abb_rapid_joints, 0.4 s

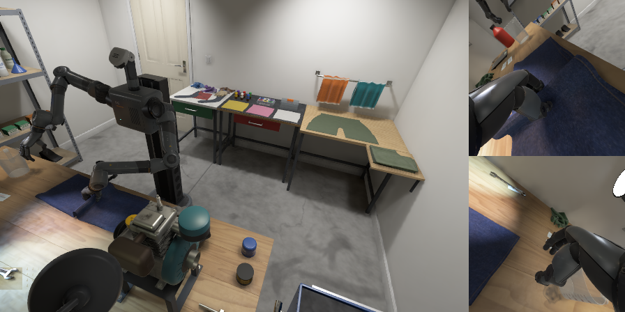R joints 91 107 -115 135 45 -43 73, 507 -330 184, -1 -1 -100, 100 -8 -1, 51, tips 17 13 123, 27 80 125, 6 80 124, -16 80 121. L joints 27 35 -40 102 69 -69 -43, 508 55 17, 1 0 -100, -5 100 0, 0, tips 18 -45 120, 25 -60 124, 6 -62 124, -14 -58 121. Torso joints 673. Base. Camera 1014 1047 956, -76 -30 -57, -40 91 6
T_ROB_R: MoveAbsJ [91.3,106.6,-115.0,134.9,45.1,-42.6,73.4], vmax, fine, tool0;
T_ROB_R: g_MoveTo 50.6;
T_ROB_R: Set_thumb [16.8,13.0,123.4];
T_ROB_R: Set_index [26.6,79.9,124.6];
T_ROB_R: Set_middle [5.6,80.3,124.4];
T_ROB_R: Set_ring [-15.5,79.9,120.9];
T_ROB_L: MoveAbsJ [27.2,35.1,-39.7,101.6,68.6,-69.0,-42.8], vmax, fine, tool0;
T_ROB_L: g_MoveTo 0.0;
T_ROB_L: Set_thumb [17.6,-44.8,119.7];
T_ROB_L: Set_index [24.7,-60.4,124.2];
T_ROB_L: Set_middle [5.6,-62.0,124.3];
T_ROB_L: Set_ring [-13.5,-57.9,121.2];
Set_torso [673.4];
Set_base [0.0,0.0,0.0];

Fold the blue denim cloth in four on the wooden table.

T_ROB_R: MoveAbsJ [91.3,106.4,-114.9,134.8,45.3,-42.7,73.4], vmax, fine, tool0;
T_ROB_L: MoveAbsJ [27.2,35.2,-39.8,101.2,68.6,-69.0,-43.0], vmax, fine, tool0;
T_ROB_L: Set_thumb [21.3,-69.5,106.6];
T_ROB_L: Set_index [22.7,-40.4,116.2];
T_ROB_L: Set_middle [5.6,-50.9,120.2];
T_ROB_L: Set_ring [-13.5,-55.2,121.1];
